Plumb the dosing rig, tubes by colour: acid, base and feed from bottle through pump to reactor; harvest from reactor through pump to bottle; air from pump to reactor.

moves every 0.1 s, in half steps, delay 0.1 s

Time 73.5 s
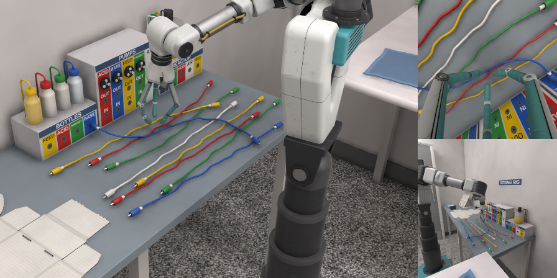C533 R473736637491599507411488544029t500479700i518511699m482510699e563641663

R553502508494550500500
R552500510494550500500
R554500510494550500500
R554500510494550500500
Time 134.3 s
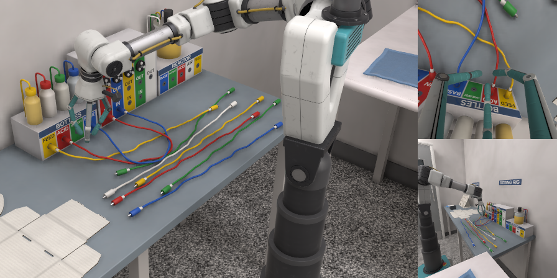C533 R427734611486598511417494444028t500480699i518510699m482511700e521650638

R587500560489550499500e577506561
R586500562489550499500
R588502562491550497500
R588502562491550497500
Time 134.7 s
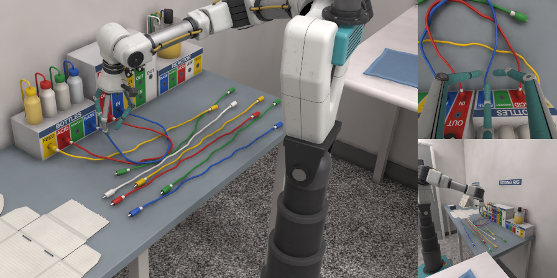C533 R443735623489599508404492474028t500480699i518510699m482511700e535651648

R588502562491550497500
R588504562491550499500
R586504562493550498500
R588504562493550498500e581492537
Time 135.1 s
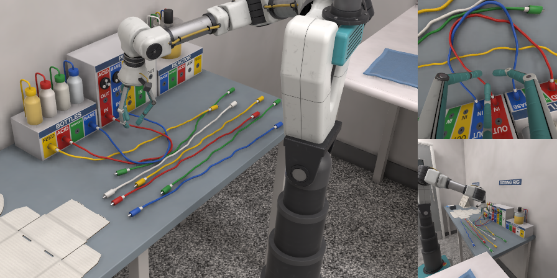C533 R456736632492599506400492500028t500480699i518510699m482511700e549652655

R586502562492550496500
R588502562492550496500
R588504562494550496500
R588504562494550496500
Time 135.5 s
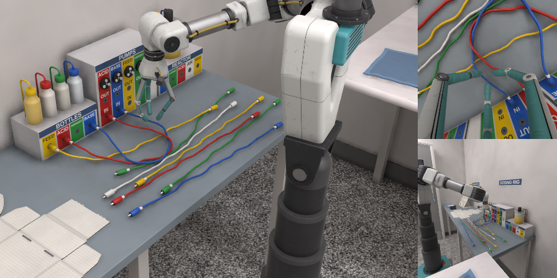C533 R472737644495600504405494532028t500480699i518510699m482511700e562650660

R588506562494550496500
R586504562494550496500
R586506562496548495500
R582506557496546495500
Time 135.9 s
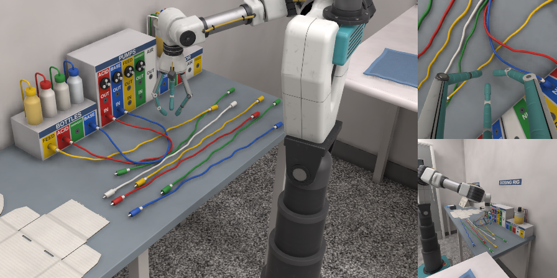C533 R484738653498600502416497554028t500480699i518510699m482511700e575648663

R570506547497538497500
R552502536497530497500e542480507
R530500520499518498500
hold
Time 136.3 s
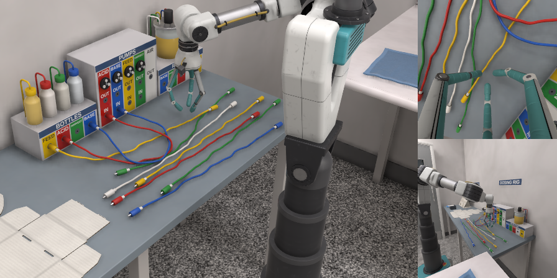C533 R494739660500600500428500570028t500480699i518510699m482511700e584645665

R504498501
hold
R501498497500500500500
hold
R508500504500498500500
R518506515500494500500
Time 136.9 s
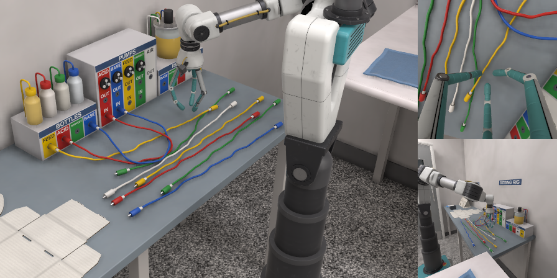C533 R495739661500600500429500570028t500480699i518510699m482511700e584644665

R536514532500486500500
R557524551500480500500
R563530557500476500500
R557534551500480500500
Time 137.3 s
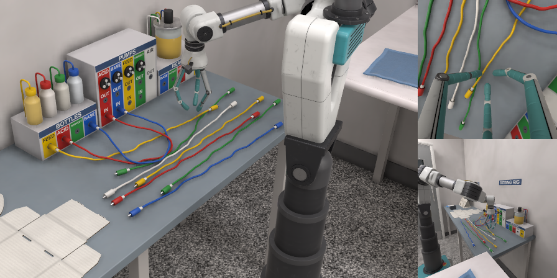C533 R502743668500600500422500563028t500480699i518510699m482511700e590643665

R541532535500486500500
R523528520500492500500
R511518507t500504500i496498500m505497500
R504512501
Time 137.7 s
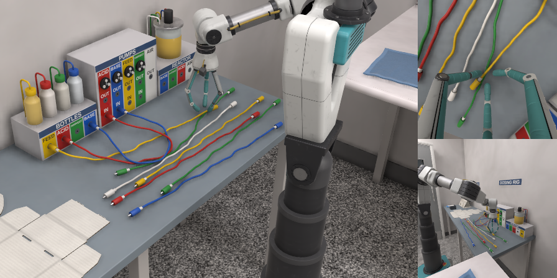C533 R507747673500600499418500558028t500480699i518510699m483511700e593643665

Rt500504500i496498500m505497499
Rt500504500i496498500m505497499
Rt500504500i496498500m505497500
R501500497t500504500i496498500
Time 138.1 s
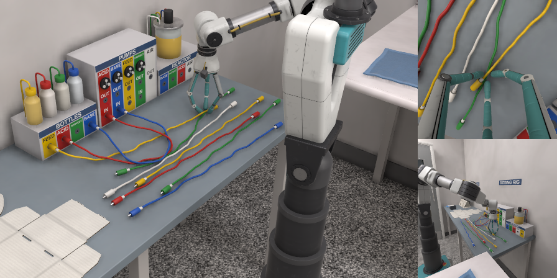C533 R508749673500600499418501558014t500486699i512507699m490506699e593643665

R501502497t500505500i496498500m504497500
R501504496t500505500i495497500m505497500
R501506496t500506500i495497500
Rt500501499i495496499m506496499
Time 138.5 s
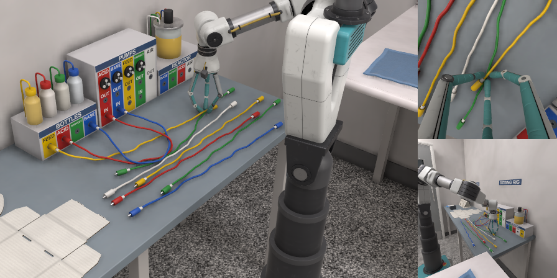C533 R508749673500600500418500558010t500488700i509506700m491506700e593643665

R501498496i494496499m506496499
R501482496t500500499i494496499m506496499
R501464496i494496499m506496499
R501450497t500501500i494496499m506496499
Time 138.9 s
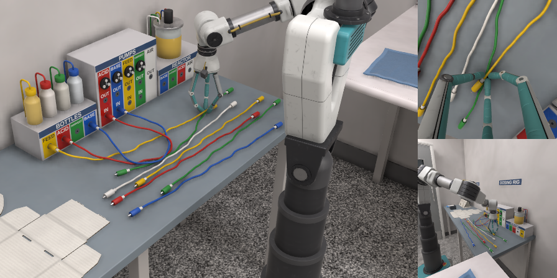C533 R508748673500600500418500558005t500487700i506504701m495503700e594642665

R501454497i494496499m506496499
R501470497i497498499m502498499
Rt500508498i491495496m508495496
Rt500511496i487493494m512493494
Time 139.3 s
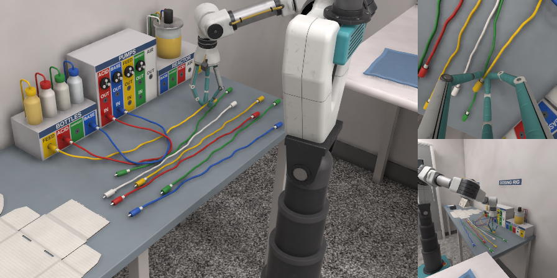C533 R508742673500600500418500558003t500486700i505503701m496502701e595640665

hold
hold
Rt500509497
R499496496
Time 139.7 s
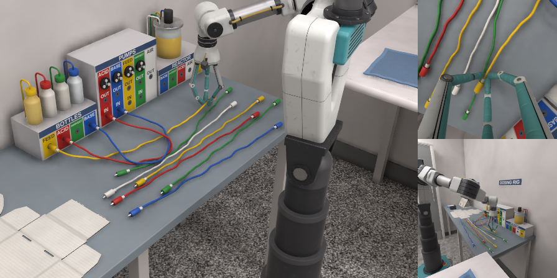C533 R508741673500600500418500558002t500487700i505502701m497503700e595640665

R494492494501494502500
R489486491501486502500
R477476487503474501500
R467468481503462501500
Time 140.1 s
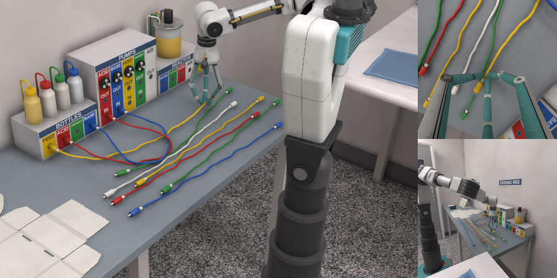C533 R506740673500600500416500554002t500487700i505502701m497503700e594640665

R459462478503454501500
R459460478503452501500e474492504
R456460476503450503500
R456462476503450501500
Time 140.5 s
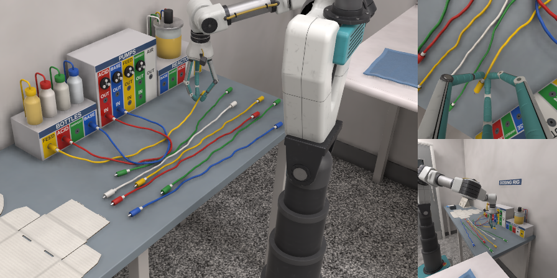C533 R500735670499600501405498531002t500487700i505502701m497503700e589640666

R455466477503450501500
R454474475503450501500
R454484475504450501500
R452490476505450503500
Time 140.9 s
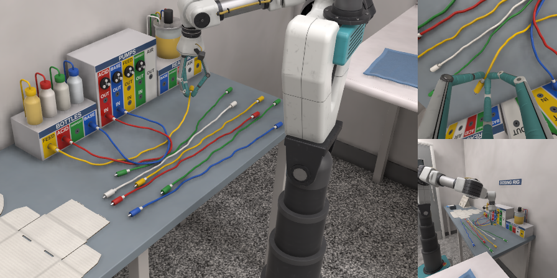C533 R491730666497600502400497499002t500487700i505502701m497503700e584640666

R451494474505450503500
R450496474505452503500
R451500474504452501500
R451504474504450501500
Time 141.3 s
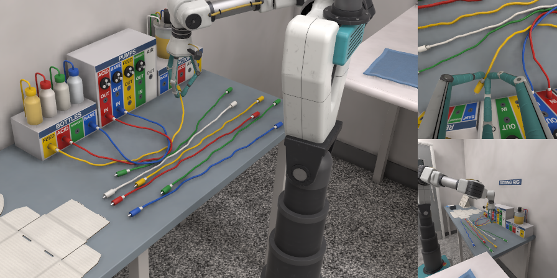C533 R484729663495600503403496475002t500487700i505502701m497503700e577642665

R452512476504450501500
R452520476505450503500
R454526475507450502500
R456528474506452500500e456512489
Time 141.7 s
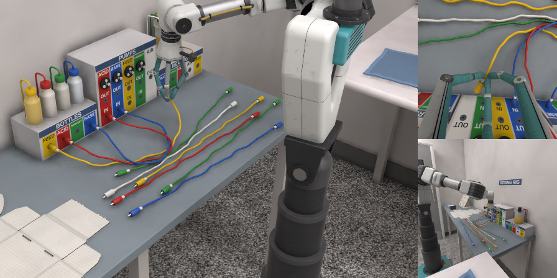C533 R475732659494600504414497448002t500487700i505502701m497503700e569645664

R454530475506452500500e454510488
R454530481506454500500
R455532490504460501500
R456532500504470501500
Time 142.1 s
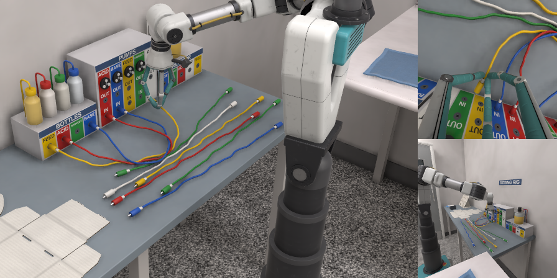C533 R467738656493600506434500425002t500487700i505502701m497503700e561646661

R463528508
R470522512503492501500
R484512507
R493504504
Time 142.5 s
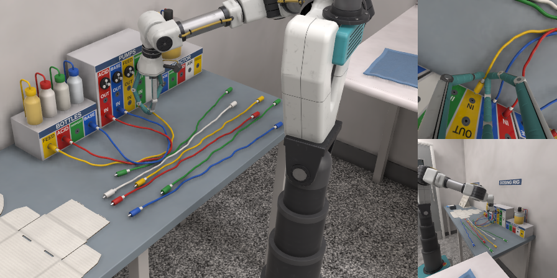C533 R461743657492599506440500420002t500487700i505502701m497503700e556649659

hold
hold
hold
R491498499i488494495m510493496
R484498501t500508498i489495495
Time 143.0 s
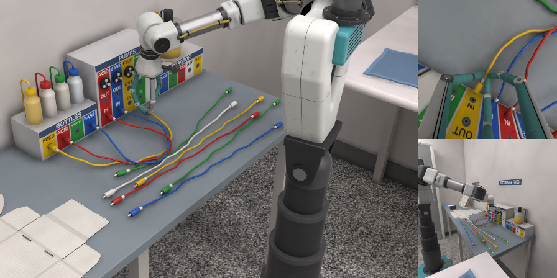C533 R461743658492599507440500420002t500487700i505502701m497503700e556649659

R477498506m509494496
R478496509t500507498i490495496
R481496513
R484496509m509494496
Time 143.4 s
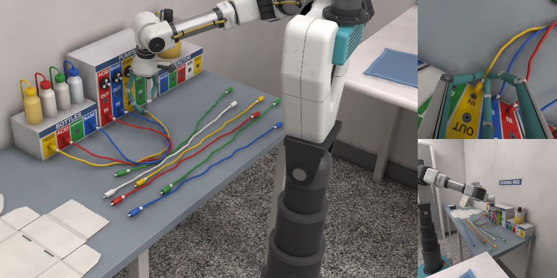C533 R456743660492599506440500420002t500487700i505502701m497503700e552649658

R488496508501500502500
R493494504503498503500
R496490501508496510500
R497488499513494515500t500508497i488494495m510493495
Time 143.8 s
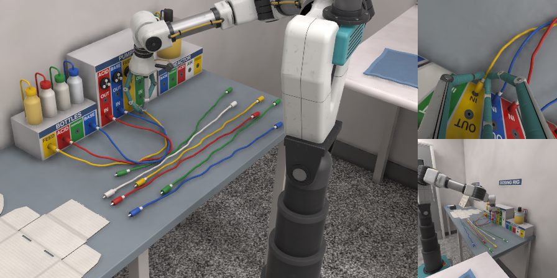C533 R455743660490599507440500420002t500487700i505502701m497503700e552649657

R501488497517492520500t500510497i487493494m512492495
R501486496518490522500i485492494m513491494
R499488496514492517500t500512496i484492493m514491493
Rt500513495i483491492m516490492
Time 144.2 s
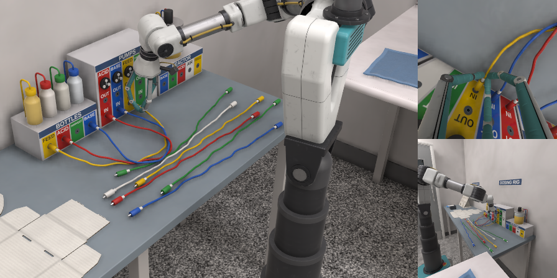C533 R456742660480597515444501417002t500487700i505502700m497503700e559650659

hold
R496494501
Rt500513496
hold
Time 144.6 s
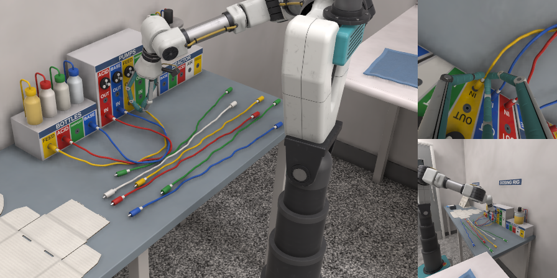C533 R456741660479596516444502417001t500487699i504501700m497502700e559650660

R493494504t500521492i473486486m525484486
R490494508t500532486i461479476m538477476
R487494511t500535484i457477472m541475472
R483492514m541476472
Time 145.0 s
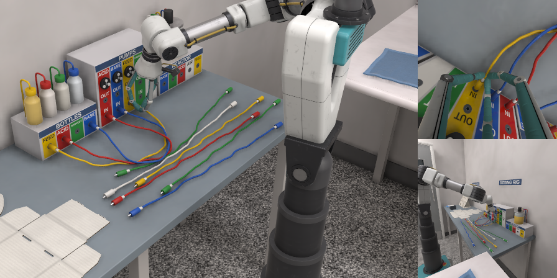C533 R455742661479597516445502417000t500488699i504501700m498502700e559650659

R482490514m541476472
R479488513t500534484
R479486513
hold
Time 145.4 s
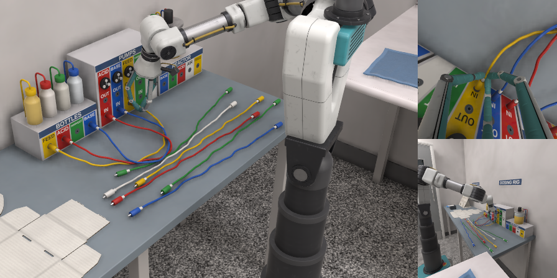C533 R455742661480597516444502417000t500488699i504501700m498502699e558650659

hold
R480488511
hold
hold
